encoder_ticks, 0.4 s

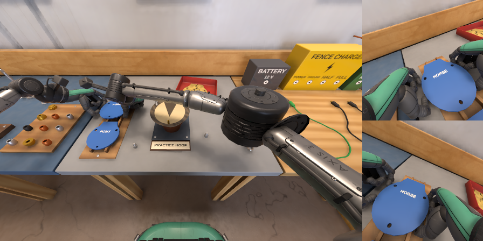R joints 96 -11 -90 62 47 -69 92, 581 228 6, 2 26 -96, 100 -9 0, 21, tips 17 22 106, 17 72 108, 6 43 74, -10 40 67, -21 39 60. L joints 53 70 -39 90 92 -54 10, 590 349 9, -3 -40 -92, -100 9 -1, 20, tips 16 -22 106, 17 -71 108, 6 -44 74, -10 -41 66, -22 -39 60. Torso joints 171. Base. Head 0 34. Camera 183 0 372, 68 0 -73, 0 -100 0
3135,1918,1022,2756,2587,1258,3090,21,17,22,106,17,72,108,6,43,74,-10,40,67,-21,39,60,2655,2847,1610,3072,3099,1438,2159,20,16,-22,106,17,-71,108,6,-44,74,-10,-41,66,-22,-39,60,171,0,0,2048,2047,2439

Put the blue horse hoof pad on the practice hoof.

3128,1919,1018,2757,2580,1262,3094,21,17,22,106,17,71,108,6,43,74,-10,40,67,-22,39,60,2645,2843,1610,3058,3105,1447,2140,20,17,-23,106,16,-71,108,6,-44,74,-10,-40,67,-21,-39,60,171,0,0,2048,2048,2439
